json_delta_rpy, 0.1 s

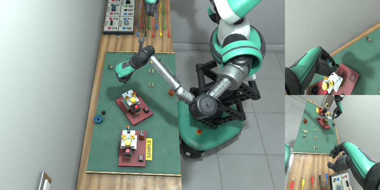R 456 -184 243, 0 0 -100, 50 87 0, 19, tips 15 30 124, 24 64 125, 6 64 125, -10 40 66, -22 39 59. L 594 251 186, 1 0 -100, -100 -4 -1, 2, tips 15 -35 124, 16 -58 126, 7 -45 63, -10 -43 56, -22 -41 51. Base. Camera 484 1014 1157, 2 -57 -82, -100 -2 0

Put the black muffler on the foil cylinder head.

{"left": {"position": {"x": -4.0, "y": 12.6, "z": 0.0}, "grip": 0.00}}
